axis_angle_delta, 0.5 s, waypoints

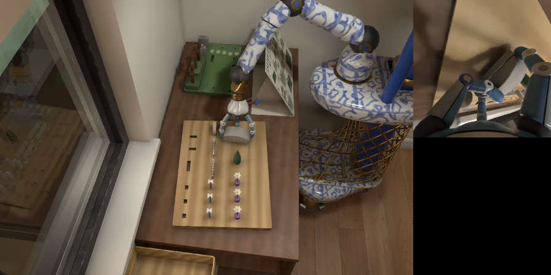R 532 280 39, -2 37 -93, -5 93 37, 95, tips 0 27 97, 61 34 146, -61 34 146. Base. Camera 482 1279 1299, 11 -60 -79, -99 -13 -4

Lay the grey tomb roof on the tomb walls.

position: 1.3 -3.9 10.9; rotation: -0.18 0.07 -0.98 6.3; gripper: 7.9; thumb: 0.0 0.0 0.0; index: -1.6 -0.2 0.2; middle: 1.6 -0.3 0.2
